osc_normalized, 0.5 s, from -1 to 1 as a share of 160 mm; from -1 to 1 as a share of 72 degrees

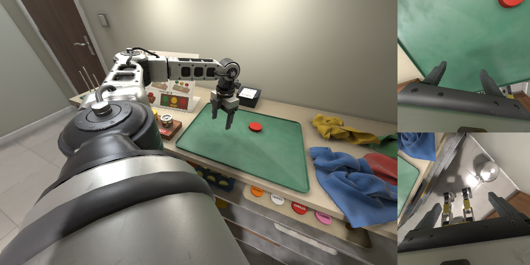R 372 -156 316, 0 0 -100, 0 -100 0, 110. L 383 453 80, -2 -1 -100, 10 -99 1, 78. Base. Head 63 42. Camera 79 74 440, 34 66 -67, 89 -46 0

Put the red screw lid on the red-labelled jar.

[0.000, 0.000, 0.000, 0.000, 0.000, 0.000, -1.00, 0.778, -0.254, -0.160, 0.004, 0.003, 0.333, -0.42, 0.000, 0.000, 0.000, 0.000, 0.000]
